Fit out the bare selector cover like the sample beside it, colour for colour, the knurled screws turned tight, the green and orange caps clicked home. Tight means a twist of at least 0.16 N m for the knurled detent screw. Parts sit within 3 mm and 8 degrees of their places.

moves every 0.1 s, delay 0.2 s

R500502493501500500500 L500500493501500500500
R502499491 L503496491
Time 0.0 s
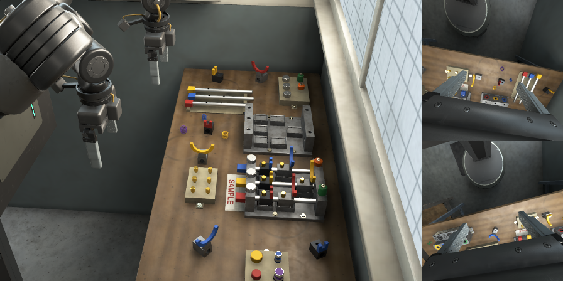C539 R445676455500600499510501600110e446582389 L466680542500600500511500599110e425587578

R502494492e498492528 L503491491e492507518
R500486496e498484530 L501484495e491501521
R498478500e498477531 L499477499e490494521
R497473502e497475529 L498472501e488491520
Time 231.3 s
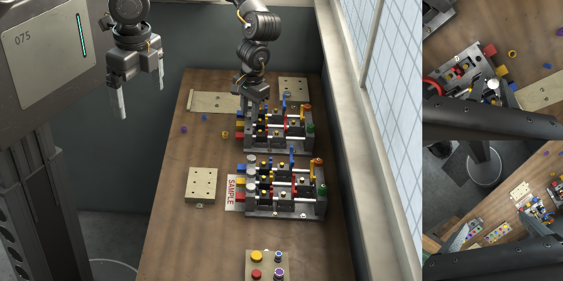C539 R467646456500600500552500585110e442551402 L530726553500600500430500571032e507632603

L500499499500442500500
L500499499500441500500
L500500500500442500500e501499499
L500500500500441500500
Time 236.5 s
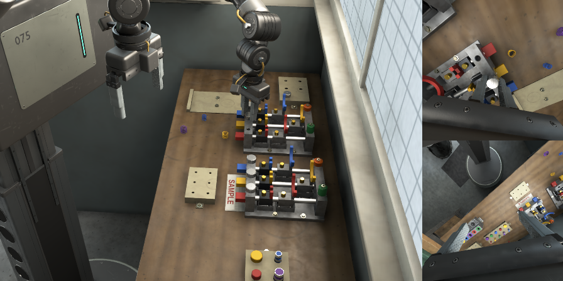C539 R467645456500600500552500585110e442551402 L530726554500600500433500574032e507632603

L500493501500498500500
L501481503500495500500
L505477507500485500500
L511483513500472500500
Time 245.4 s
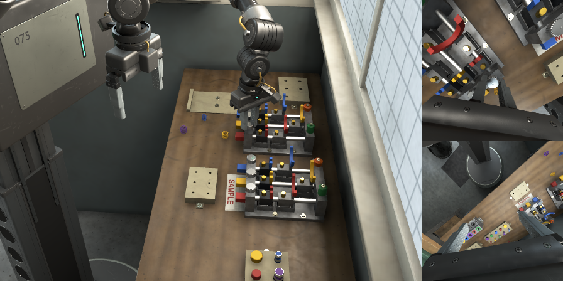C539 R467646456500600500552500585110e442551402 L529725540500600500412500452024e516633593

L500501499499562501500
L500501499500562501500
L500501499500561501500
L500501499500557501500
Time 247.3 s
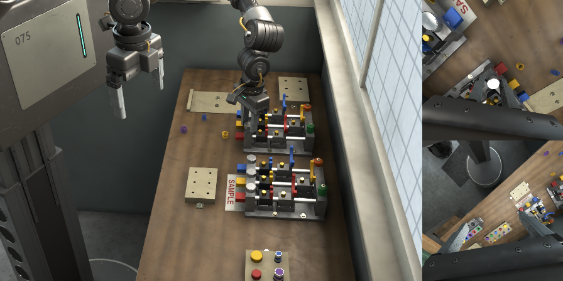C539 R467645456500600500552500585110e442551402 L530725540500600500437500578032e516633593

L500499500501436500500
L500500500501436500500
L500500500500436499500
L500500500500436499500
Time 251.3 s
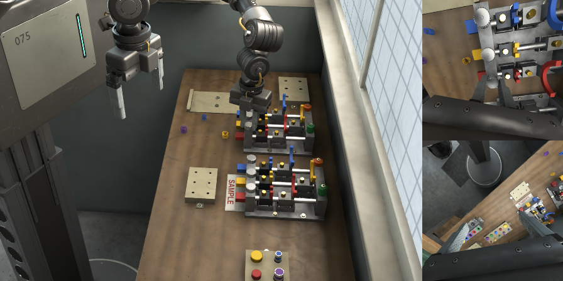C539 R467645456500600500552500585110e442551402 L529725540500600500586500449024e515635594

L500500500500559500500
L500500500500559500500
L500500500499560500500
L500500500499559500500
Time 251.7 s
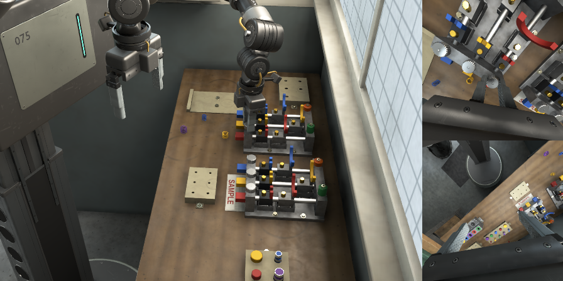C539 R467645456500600500552500585110e442551402 L529725540500600500521500402024e516634593

L500500500499560501500
L500500500500560501500
L500500500499560500500e501496499
L500500499499559500500
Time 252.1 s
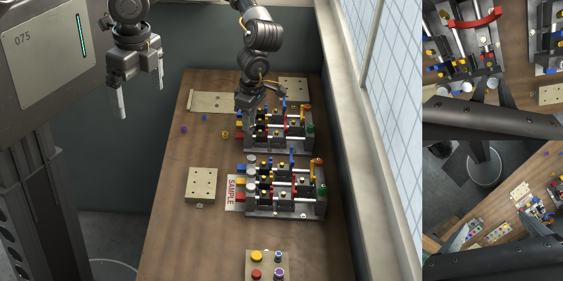C539 R467645456500600500552500585110e442551402 L529725540500600501442500418024e516634593

L500500499499560501500
L500500499499560501500
L500500499499559501500
L500500499500559501500
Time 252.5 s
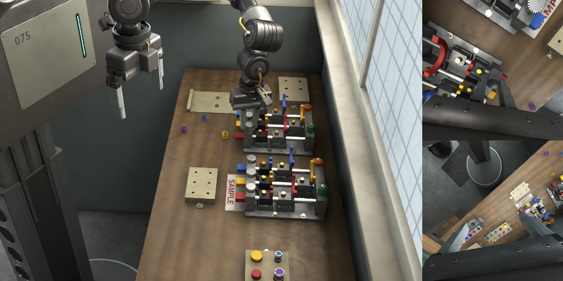C539 R467645456500600500552500585110e442551402 L529725540500600500401500488024e516633593

L500500499500559501500
L500500500500559501500
L500500500500548501500
L500500500500525501500
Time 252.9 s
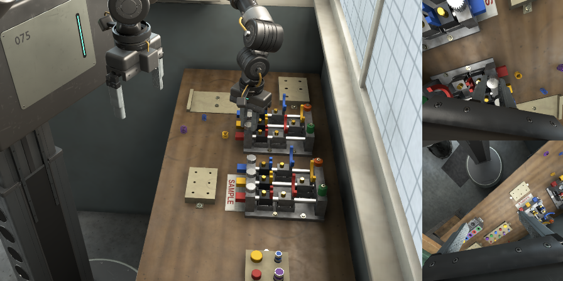C539 R467645456500600500552500585110e442551402 L530725540500600500417500556024e516633593

hold
L500500500500501500500
hold
hold
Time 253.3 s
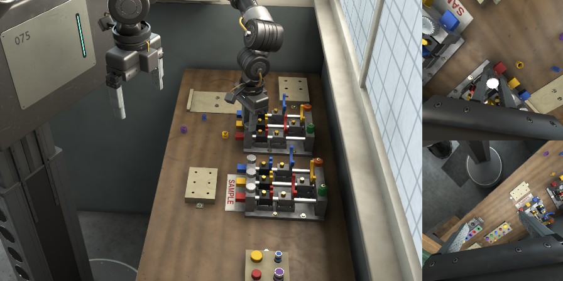C539 R467645456500600500552500585110e442551402 L530725540500600500448500585024e516633593

hold
hold
hold
hold
hold
L500500500500500500510
L500500500500500500508
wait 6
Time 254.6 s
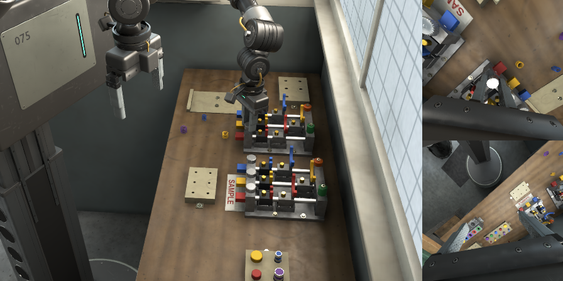C539 R467645456500600500552500585110e442551402 L530725540500600500448500586031e516633593

L500500500500487500500
L500500500500466500500e501497499
L500500500500448500500
L500499500501441500500
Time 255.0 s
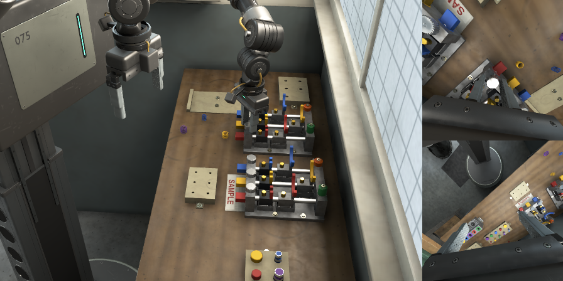C539 R467645456500600500552500585110e442551402 L530725540500600500444500583032e516633593

L499499500501441500500
L500499499501441500500
L499500500500441499500
L500500499500441499500
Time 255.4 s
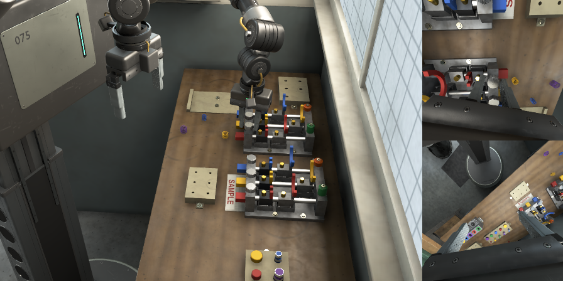C539 R467645456500600500552500585110e442551402 L530725540499600500402499521032e516633593

L500500500501441500500
L500500500501441500500
L499500500501440500500
L499500500500441499500e501497499
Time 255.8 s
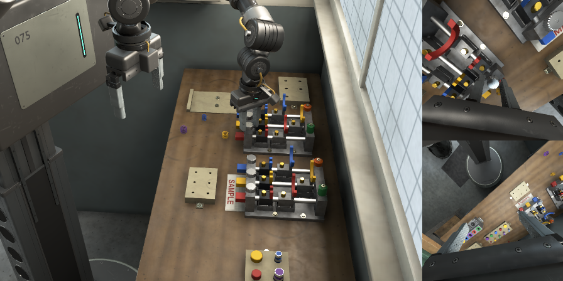C539 R467645456500600500552500585110e442551402 L530725540500600500413500451032e516634593

L500499499500441499500
L500499500501440500500
L500499500501440500500
L500500500501440500500
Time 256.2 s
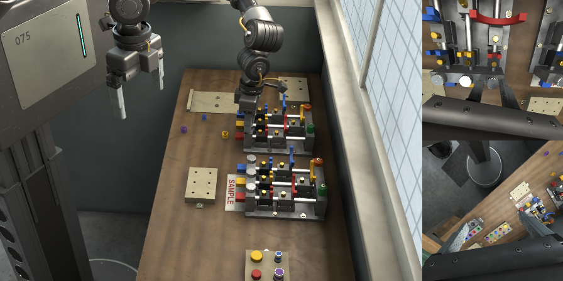C539 R467646456500600500552500585110e442551402 L530725540500600500487500401032e516634594

L500500499500440499500
L499500500500440500500
L499500500501441500500
L500499500501441500500
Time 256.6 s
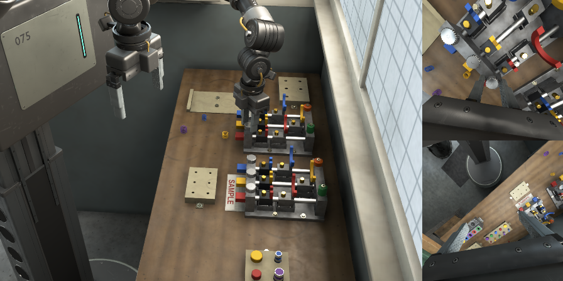C539 R467645456500600500552500585110e442551402 L530725540500600500564500423032e516634594

L500500500501441500500
L500500500500440500500
L500500499500441499500
L499500500501441499500e501498500
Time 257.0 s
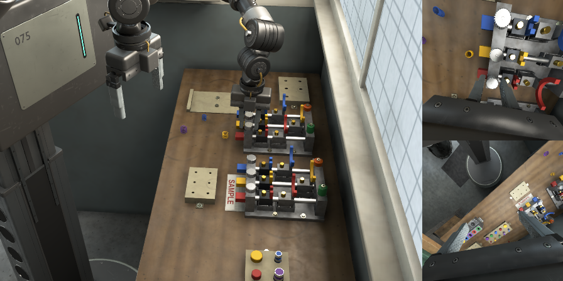C539 R467645456500600500552500585110e442551402 L530725540499600500600501496032e515635594

L499500500501441500500
L500499499500440500500
L500499499500441500500
L500500500500440500500
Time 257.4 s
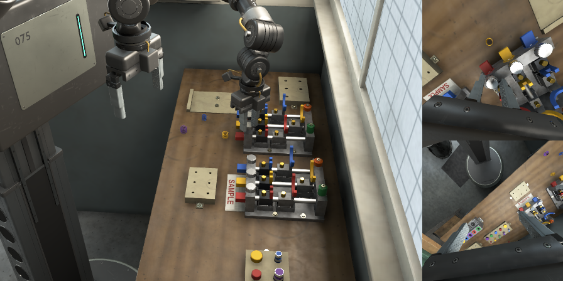C539 R467646456500600500552500585110e442551402 L530725540500600501578500563032e515635594

L500500500501453500467
L499500500501475500500
L499499499500492500500
L499500500
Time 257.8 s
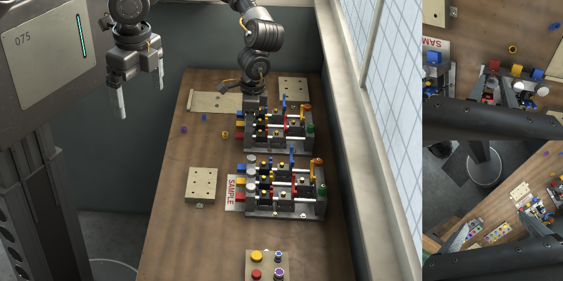C539 R467645456500600500552500585110e442551402 L530725540500600500501500600032e515636594

hold
hold
L499500500500513500500
L499500500500535500500
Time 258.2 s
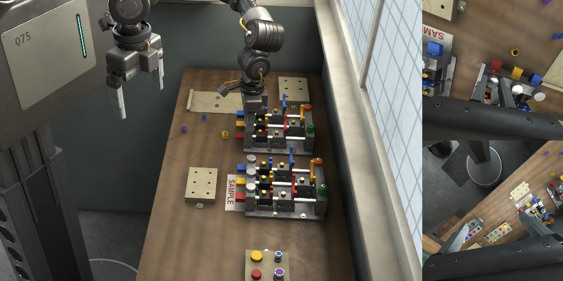C539 R467645456500600500552500585110e442551402 L530725540500600500494500600025e515636594

L499500500499552500500
L499500500499559500500
L499500501499559501500e501495500
L500500501500560501500
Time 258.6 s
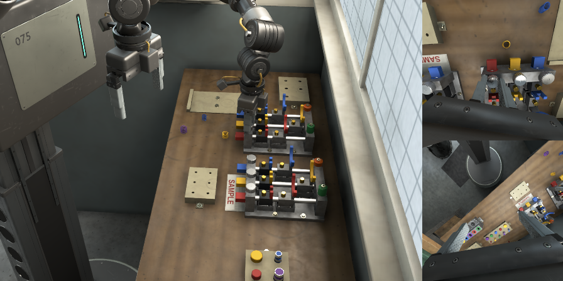C539 R467646456500600500552500585110e442551402 L530725540500600500543500590025e515636594

L500500501500560501500
L500500501499559500500
L500500501499559501500
L500500501500559501500
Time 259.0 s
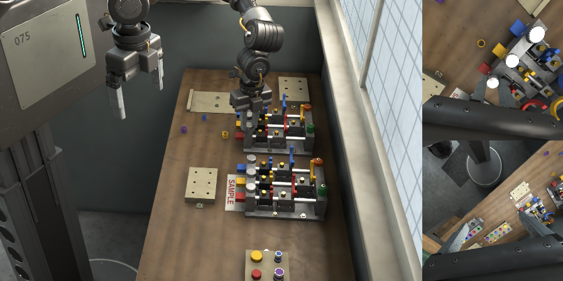C539 R467645456500600500552500585110e442551402 L530725540500600500596500529025e515635593

L500500501500559500500
L501500501500560500500
L501500501500559500500
L501500501500559500500
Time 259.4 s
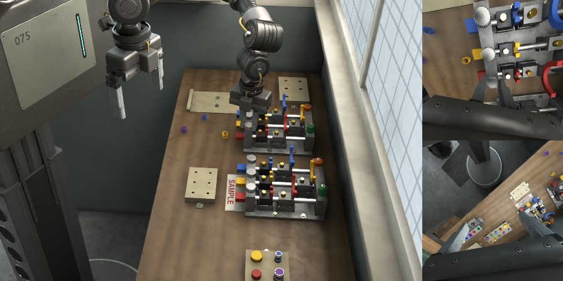C539 R467645456500600500552500585110e442551402 L529725540500600500586500449025e515635594

L501500501500559500500e502496498
L501500501500559501500
L501500501500559501500
L501500500499559500500
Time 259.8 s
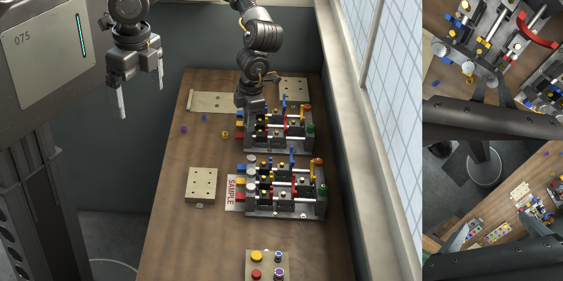C539 R467645456500600500552500585110e442551402 L529725540500600500521500402025e515635593

L501500500499560500500
L501500500499560500500
L501500500499560501500
L501500500499559501500
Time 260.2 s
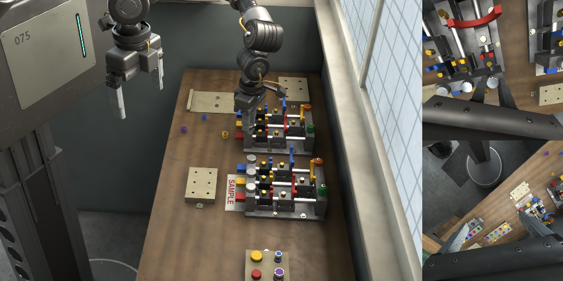C539 R467645456500600500552500585110e442551402 L529725540500600501442501418025e516634593

L501500500499559501500
L501500499499559500500
L501500499499560501500e501496501
L500500499499559501500
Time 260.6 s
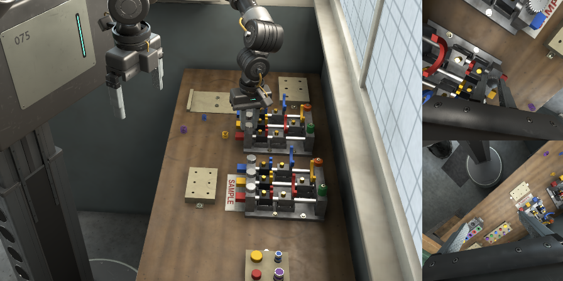C539 R467645456500600500552500585110e442551402 L529725540500600501403500477025e516634593

L500500499499560501500
L500500500500560501500
L500500500500547501500
L500500500500525500500
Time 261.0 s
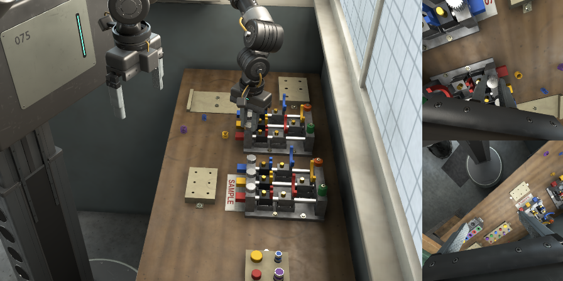C539 R467645456500600500552500585110e442551402 L530725540500600500424500565025e516633593

hold
hold
hold
L500500500500500500510
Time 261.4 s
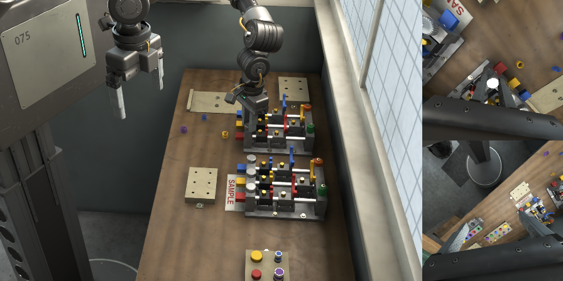C539 R467645456500600500552500585110e442551402 L530725540500600500448500585025e516633593

L500500500500500500508
hold
hold
L499500500500488500500
L499500500500466500500
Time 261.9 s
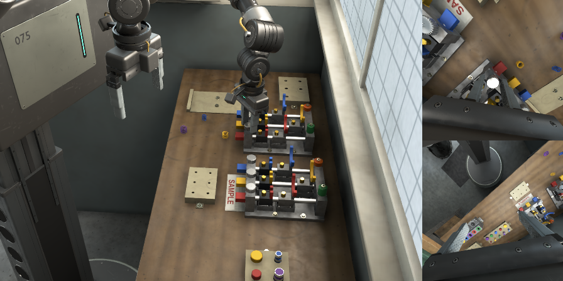C539 R467645456500600500552500585110e442551402 L530726540500600500448500585033e516633593

L500500500500448500500
L500500500500441500500
L500499499501441500500e501499500
L499499499501441500500
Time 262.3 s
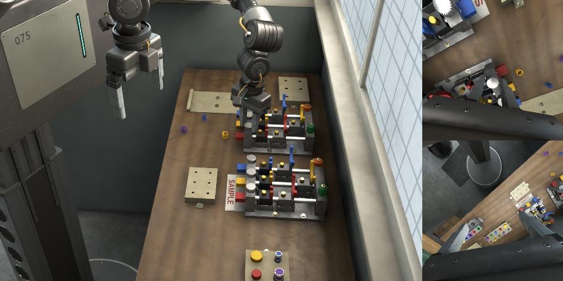C539 R467645456500600500552500585110e442551402 L530726540500600500419500559033e516634593

L500499499501440500500
L499500500500440499500
L500500500500441499500
L500500500500441500500
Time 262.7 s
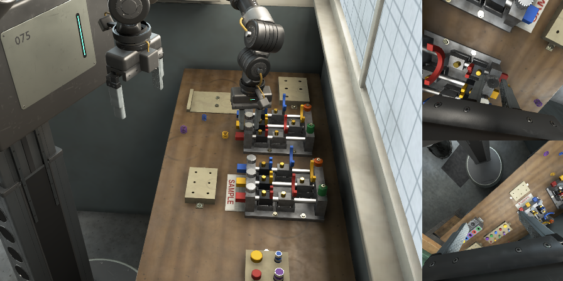C539 R467645456500600500552500585110e442551402 L530725540499600501402499479033e516634593

L500500500501441500500e501499500
L500500500501440500500
L500499499501441499500
L499500499501440500500
